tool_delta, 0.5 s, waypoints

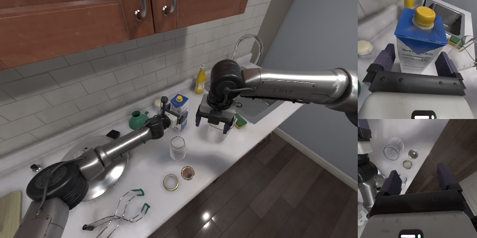R 113 359 276, 0 100 0, 94 0 -34, 82. L -10 499 468, 53 26 81, 83 0 -55, 94. Base. Head -15 50. Camera 665, 0 77 64, 100 0 0

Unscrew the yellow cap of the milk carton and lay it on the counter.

R506478500501500557494 L486500529500500500497 B500500500
